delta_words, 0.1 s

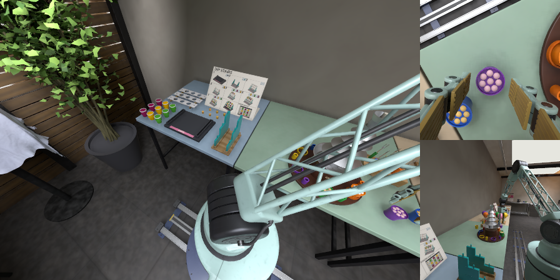R 788 596 187, 0 100 0, -44 0 90, 68. Base. Camera 1443, 0 73 68, 100 0 0

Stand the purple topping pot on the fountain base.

R left 1 down 12 tipaway 0
